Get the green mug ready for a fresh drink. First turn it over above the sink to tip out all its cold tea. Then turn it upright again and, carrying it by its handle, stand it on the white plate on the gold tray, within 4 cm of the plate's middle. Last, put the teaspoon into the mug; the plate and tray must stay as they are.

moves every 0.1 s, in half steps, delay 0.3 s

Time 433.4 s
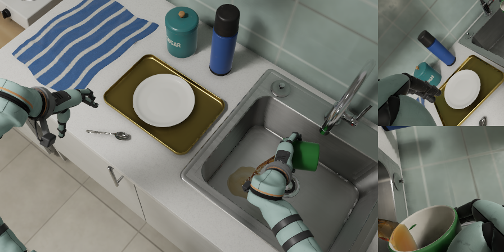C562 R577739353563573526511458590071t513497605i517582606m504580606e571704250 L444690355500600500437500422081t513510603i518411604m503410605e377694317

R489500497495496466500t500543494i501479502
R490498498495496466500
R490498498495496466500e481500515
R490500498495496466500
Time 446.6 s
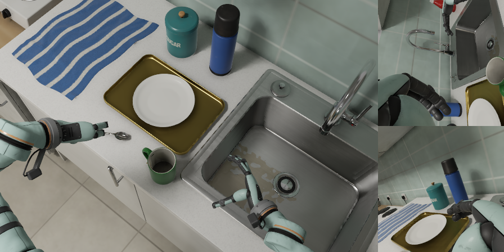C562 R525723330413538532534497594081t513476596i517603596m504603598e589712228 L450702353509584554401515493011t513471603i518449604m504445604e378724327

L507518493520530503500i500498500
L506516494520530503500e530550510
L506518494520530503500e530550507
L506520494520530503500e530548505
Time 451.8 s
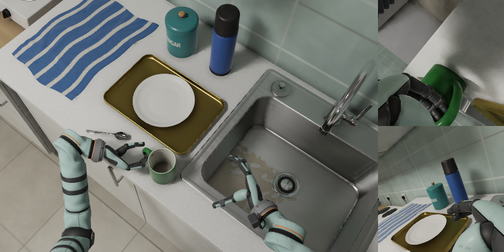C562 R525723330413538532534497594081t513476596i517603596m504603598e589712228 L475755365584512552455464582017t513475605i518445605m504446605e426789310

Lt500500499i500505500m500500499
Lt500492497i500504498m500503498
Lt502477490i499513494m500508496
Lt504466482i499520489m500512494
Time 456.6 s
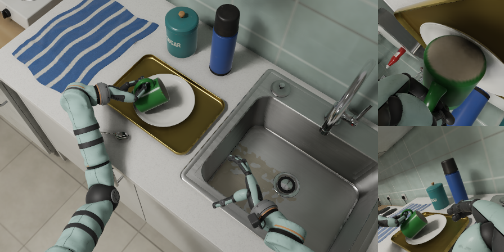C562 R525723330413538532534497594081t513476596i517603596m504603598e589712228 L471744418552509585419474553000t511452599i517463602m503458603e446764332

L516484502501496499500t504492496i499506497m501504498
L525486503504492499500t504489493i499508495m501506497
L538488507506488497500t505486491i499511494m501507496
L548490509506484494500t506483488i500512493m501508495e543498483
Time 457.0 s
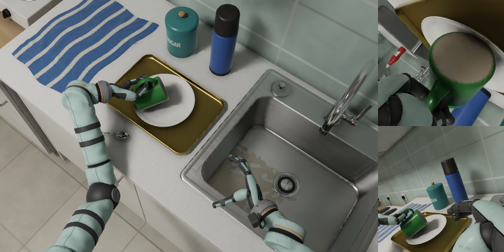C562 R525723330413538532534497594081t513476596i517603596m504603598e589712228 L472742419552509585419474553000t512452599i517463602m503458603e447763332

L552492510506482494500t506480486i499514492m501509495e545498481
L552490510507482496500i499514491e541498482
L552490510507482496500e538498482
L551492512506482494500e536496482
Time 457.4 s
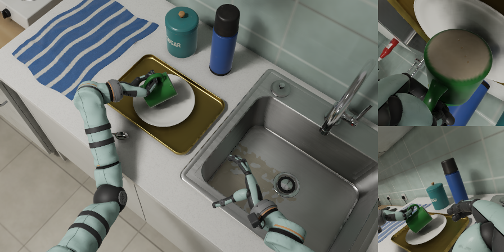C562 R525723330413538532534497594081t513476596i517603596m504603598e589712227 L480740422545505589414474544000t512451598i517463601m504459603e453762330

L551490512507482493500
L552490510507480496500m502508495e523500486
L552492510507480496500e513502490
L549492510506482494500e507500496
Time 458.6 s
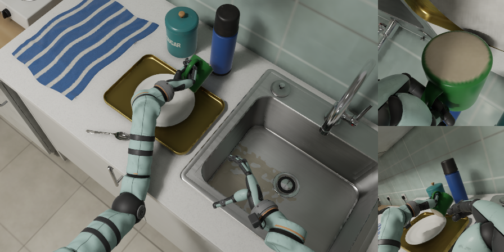C562 R526723330413538532534497594081t513476596i517603596m504603598e589712227 L506739430514492599403478512000t511449597i517464601m502461602e464763324

L470510490490504498500
L475508491492504500500
L485502493
hold
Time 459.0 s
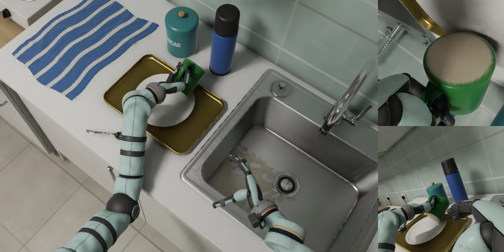C562 R526723330413538532534497594081t513476596i517603596m504603598e589712227 L500742429517499598403481517000t511448597i517465601m503462602e460766324

L499496496499500499500
L500496497
hold
L492496497
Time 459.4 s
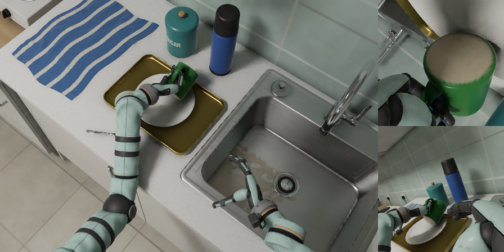C562 R525723330413538532534497594081t513476596i517603596m504603598e589712227 L496744428519503598404482519000t511448597i517464601m503463601e458767325

L484498496497500500500
L479502496494500500500
L475502494494498500500
L476502490494498500500e500506497
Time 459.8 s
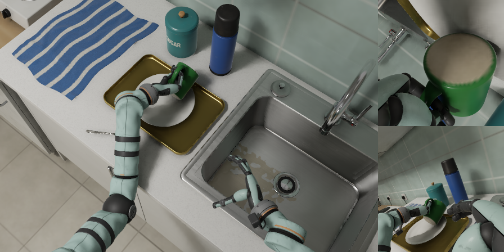C562 R526723330413538532534497594081t513476596i517603596m504603598e589712227 L496744428519503598404482519000t511448597i517464601m503463601e457767325

L479502484494498500500e503508492
L486502477494498500500
L488500473493500499500
L486500472490500498500
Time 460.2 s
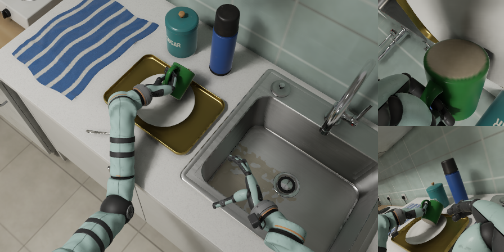C562 R525723330413538532534497594081t513476596i517603596m504603598e589712228 L490745426518508598403483519000t511448597i517465601m503464600e456769324

L486502474486498497500
L489502477482498496500
L488502479479498493500
L486502480476498493500e486502506
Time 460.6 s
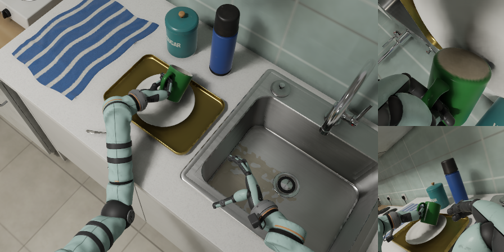C562 R525723330413538532534497594081t513476596i517603596m504603598e589712228 L488746421517513598403485519000t511448597i517465601m503464600e456771322

L486502483477498494500e484502507
L486502483479498493500
L485502484479498493500t505489493i499510495m501501500
L489500486483498494500t505492496i499507497m501500501
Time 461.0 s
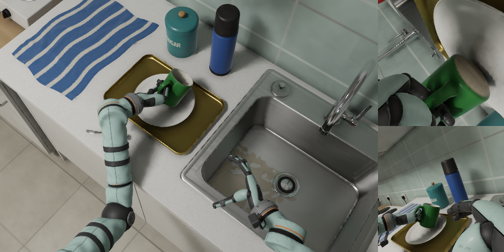C562 R526723330413538532534497594081t513476596i517603596m504603598e589712228 L485748417517528595402493519000t511448597i517465601m503464600e455772321

L492498489486498497500
L494498491490500498500t504489492i498512493
Lt504485489i498515490m500501499
Lt504483487i497517489m500502499
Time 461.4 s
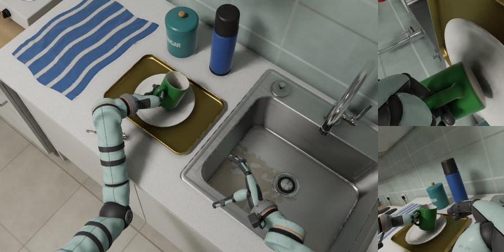C562 R525723330413538532534497594081t513476596i517603596m504603598e589712228 L482750413517542589402501518000t513449598i518463602m504465600e455772322

hold
Li498514491
L494500494t505483487
L489506491497502500500
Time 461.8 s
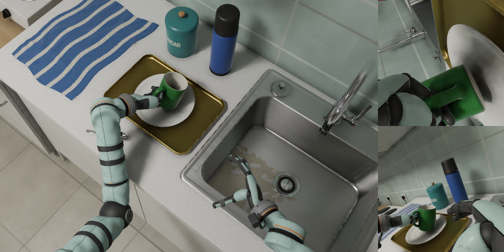C562 R526723330413538532534497594081t513476596i517603596m504603598e589712228 L481751413517544588402502518000t512448597i517464601m504465600e455772322

L487508490496504499500
L487508493497504500500
L487510493497504500500
L489510491496502499500m500502499
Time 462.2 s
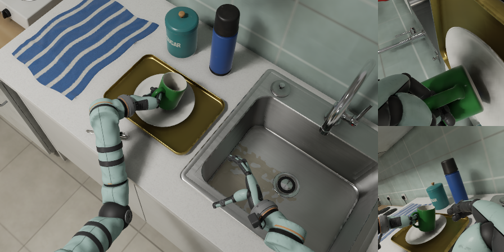C562 R526723330413538532534497594081t513476596i517603596m504603598e589712228 L480752412517545588402502518000t512448597i517465601m504466600e454772322

L490510493
L489508494497498497500t504483487
L489508494
L492508494499500499500
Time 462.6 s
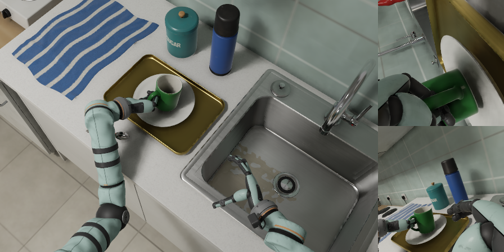C562 R525723330413538532534497594081t513476596i517603596m504603598e589712228 L478755411520547586402504520000t512448597i517465601m504466600e452774321

L493504496499500499500
L493502496499498499500
L496502496
hold
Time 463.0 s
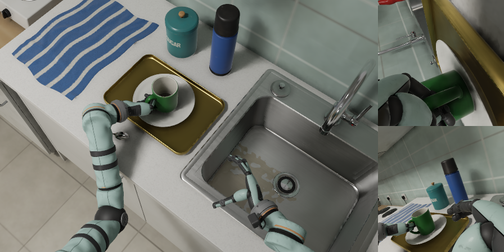C562 R526723330413538532534497594081t513476596i517603596m504603598e589712228 L476758410520548585402506520000t513448597i517465601m504466600e451776320

Lt503484488
Li498513492
L497496497501498499500t502487491i498510494
L494494494503484500500t501496497i499504498m500501499e497512489
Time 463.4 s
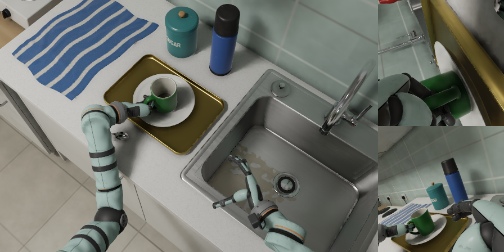C562 R525723330413538532534497594081t513476596i517603596m504603598e589712228 L475758410519549585402506519000t513448597i517465601m504466600e450776320

L493494490503470503500t500501500i500500499m500499500e486524480
L490492487503466503500t500502500i500500499m500498500e478528477
L490492487504466501500t500502500i500500499m500497501e475524480
L493494487506468500500t500503501i500499500m500496501e480522480
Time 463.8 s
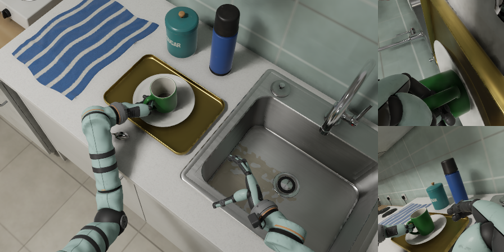C562 R526723330413538532534497594081t513476596i517603596m504603598e589712228 L474758410515548586401506513000t513448597i518464601m504466600e450778318

L496494484507472499500t500509503i500494501m501490503e487518481
L499492482509476497500t499522507i502484502m500478505e489516483
L500490480507480496500t499530509i502477503m500471506e487514484
L503490480504486496500t499533510i502476504m499464507e493510490
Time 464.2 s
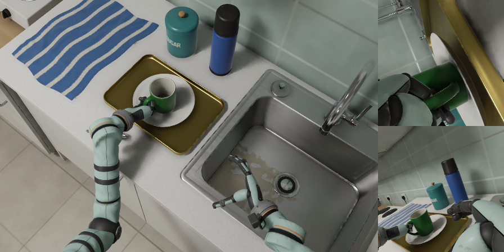C562 R525723330413538532534497594081t513476596i517603596m504603598e589712228 L472758408491546588401505487000t512449597i518462601m504466598e445783314

L506492480501490496500t498534510i503474506m498464508e499506493
L506492480499494496500t498534509i503473506m498463508e501504493
L506492480499496496500t498535509i503468507m498460508e500502494
L503494486500496497500i503463507m497457508e500502497
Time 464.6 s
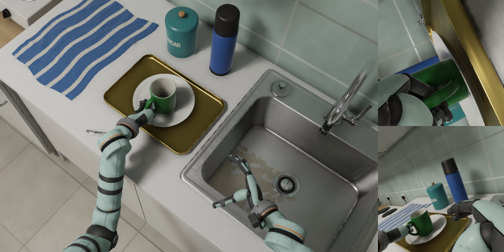C562 R525723330413538532534497594081t513476596i517603596m504603598e589712228 L471756404478542588404508472000t513450596i518459598m504459595e443787310

Lt497536509i503458507m497453508
Li503453506m497451508
Lt496536508i502448504m497450508
Lt496537508i502444502m497448509
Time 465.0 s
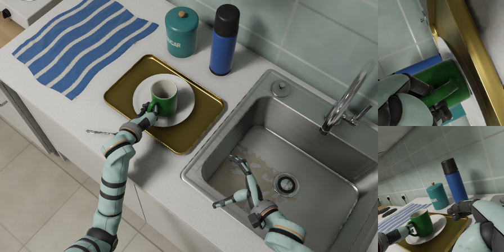C562 R526723330413538532534497594081t513476596i517603596m504603598e589712228 L473756401475543587406510468000t513449596i518458598m504455595e443788308

Lt496537507i502441500m497447509
Lt495538507m497446509
Lt495539507
Lt494539507i501440501
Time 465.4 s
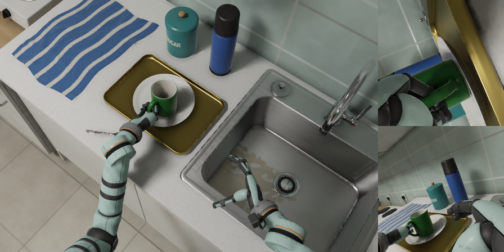C562 R526723330413538532534497594081t513476596i517603596m504603598e589712228 L473756401475543587406510468000t512450595i518459598m504456594e443788309

Lt493538507i500440501m498444510
Li499439500m498445510
Lt494538507i498439500m498444510
Li497440500
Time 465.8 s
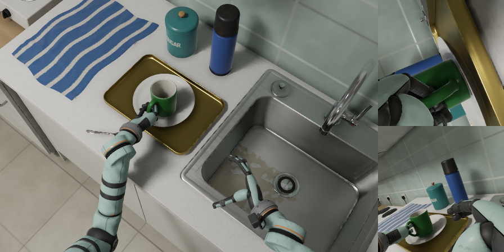C562 R526723330413538532534497594081t513476596i517603596m504603598e589712228 L473756401475543587406510468000t512452595i517460598m504457594e443788309

Lm498443510
Lt495537507
Lt495537506i496439500m498442510
Lm498443511
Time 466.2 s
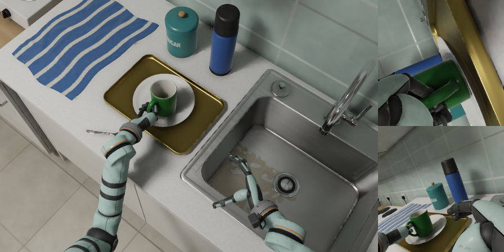C562 R526723330413538532534497594081t513476596i517603596m504603598e589712228 L473756401475543587406510468000t511453595i517460599m504457594e443788309

Lm498442511
hold
Lm499442511
hold
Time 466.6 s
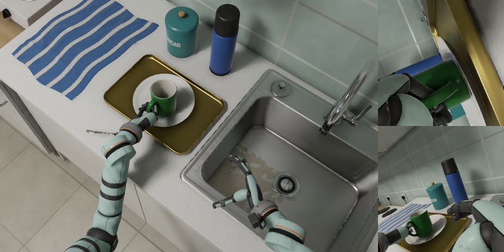C562 R526723330413538532534497594081t513476596i517603596m504603598e589712228 L473756401475543587406510468000t511453595i517461599m504457594e443788309

Lm500442511
hold
Lm501442511
hold
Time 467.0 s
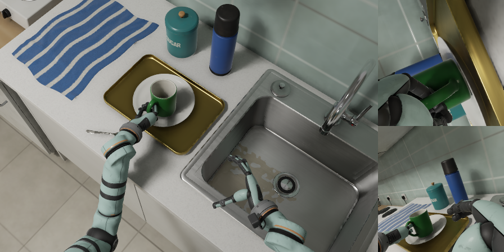C562 R526723330413538532534497594081t513476596i517603596m504603598e589712228 L473756401475543587406510468000t511453595i517461599m504457594e443788309

Lm502442511
hold
Lm503442511
Lm504443511
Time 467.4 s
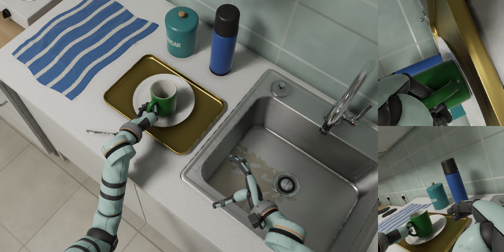C562 R526723330413538532534497594081t513476596i517603596m504603598e589712228 L473756401475543587406510468000t511453595i517461599m504457594e443788308

Lm504442511
Lm504443511
Lm505442511
Lm505443511
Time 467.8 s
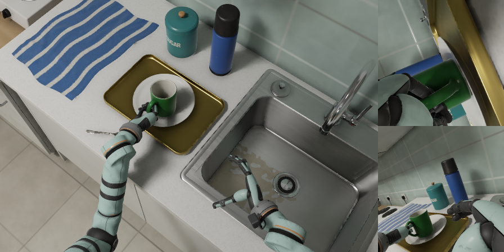C562 R526723330413538532534497594081t513476596i517603596m504603598e589712228 L473756401475543587406511468000t511453595i517461599m504457594e443788308

Lm505442511
Lm505443511
Li496439500m506442511
Lm506443511
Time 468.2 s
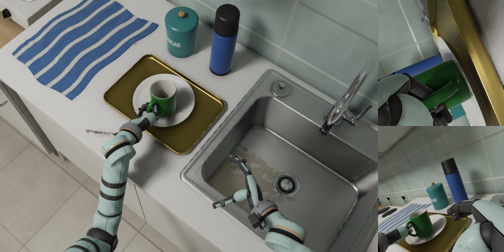C562 R526723330413538532534497594081t513476596i517603596m504603598e589712228 L473756401475543587406510468000t511454595i517461599m504457594e443788308

Lm506442511
Lm506443511
Lm506442511
Lm506443511
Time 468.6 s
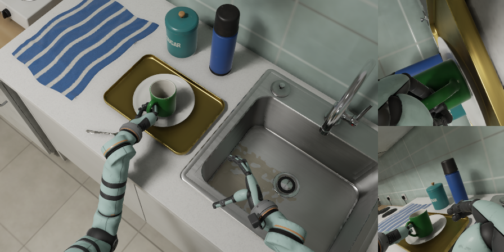C562 R526723330413538532534497594081t513476596i517603596m504603598e589712228 L473756401475543587406510468000t511454595i517461599m504457594e443788308

Li496439500m506442511
Lm506443511
Lm506442511
Lm506443511
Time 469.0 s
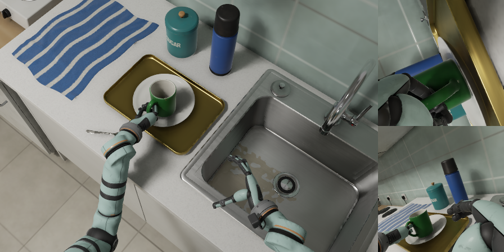C562 R526723330413538532534497594081t513476596i517603596m504603598e589712228 L473756401475543587406510468000t511454595i517461599m504457594e443788308

Lm506442511
Lm506443511
Li495440500m506442511
Lm506443511
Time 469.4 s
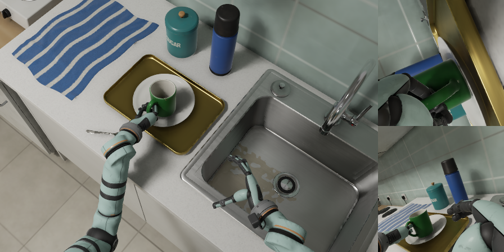C562 R526723330413538532534497594081t513476596i517603596m504603598e589712228 L473756401475543587406510468000t511454595i517461599m504457594e443788308

Lm506442511
Lm506443511
Lm506442511
Lm506443511
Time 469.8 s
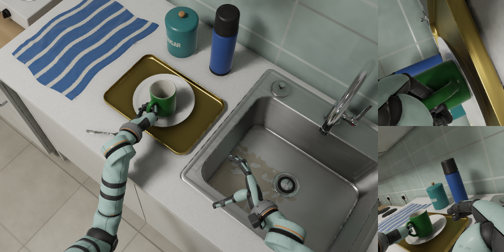C562 R526723330413538532534497594081t513476596i517603596m504603598e589712228 L473756401475543587406510468000t511454595i517461599m504457594e443788308

Lm507442511
Lm506443511
Lm507442511
Lm506443511
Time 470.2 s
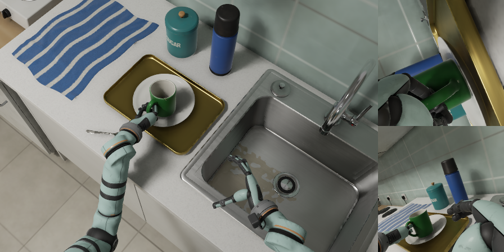C562 R526723330413538532534497594081t513476596i517603596m504603598e589712228 L473756401475543587406510468000t511454595i517461599m504457594e443788308

Lm507442511
Li494440500m506443511
Lm506442511
Lm506443511
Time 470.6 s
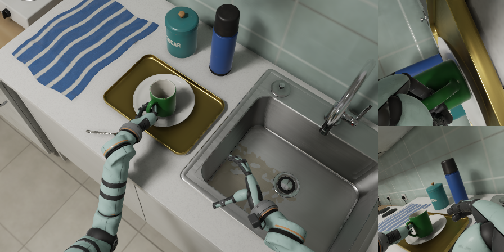C562 R526723330413538532534497594081t513476596i517603596m504603598e589712228 L473756401475543587406510468000t511454595i517462599m504457594e443788308

Lm506442511
Lt495536506m506443511
Lm506442511
Lm506443511
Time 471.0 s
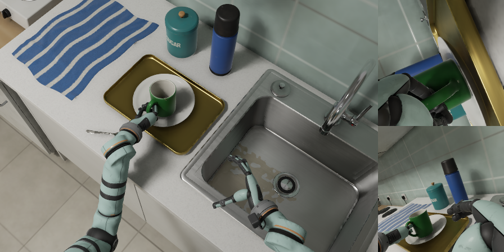C562 R526723330413538532534497594081t513476596i517603596m504603598e589712228 L473756401475543587406510468000t511454595i517462599m504457594e443788308

Li494440500m506442511
Lm506443511
Lm506442511
Lm506443511
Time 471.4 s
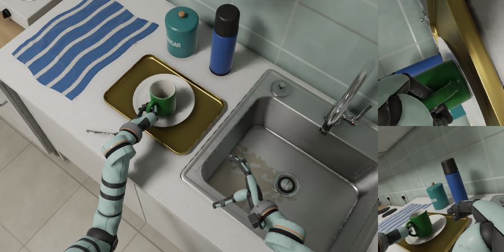C562 R526723330413538532534497594081t513476596i517603596m504603598e589712228 L473756401475543587406510468000t511454594i517462599m504457594e443788308

Lm506442511
Lm506443511
Lm506442511
Li494441500m506443511
